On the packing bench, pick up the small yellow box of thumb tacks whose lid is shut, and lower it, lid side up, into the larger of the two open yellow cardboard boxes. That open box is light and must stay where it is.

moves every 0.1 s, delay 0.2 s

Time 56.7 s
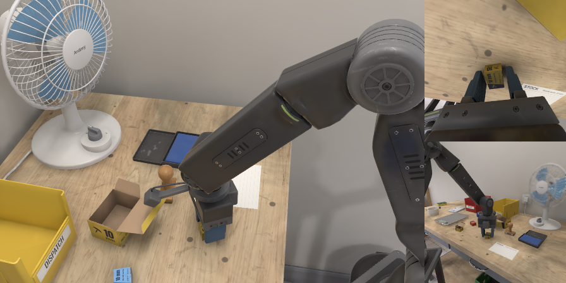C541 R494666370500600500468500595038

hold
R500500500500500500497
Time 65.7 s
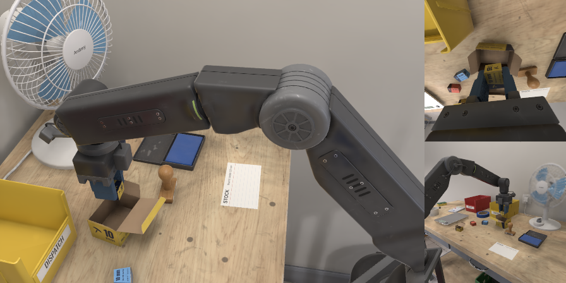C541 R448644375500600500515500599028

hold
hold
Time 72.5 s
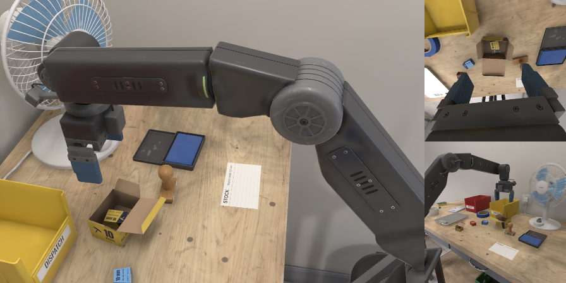C541 R448624375500600500515500599094

hold
hold
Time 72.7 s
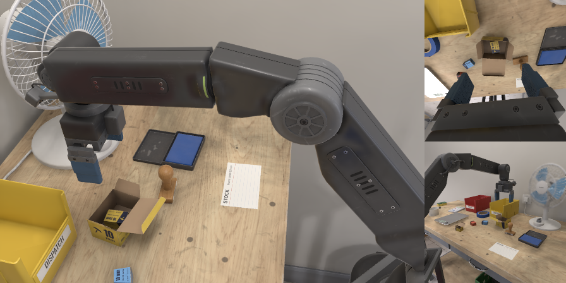C541 R448624375500600500515500599094

hold
hold
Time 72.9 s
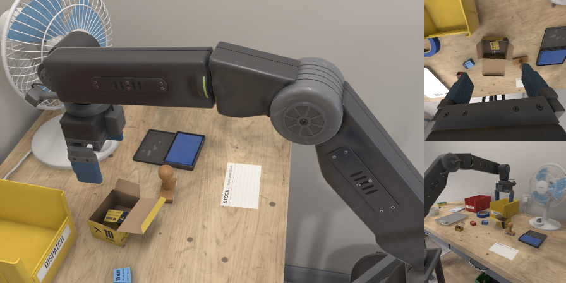C541 R448624375500600500515500599094

done
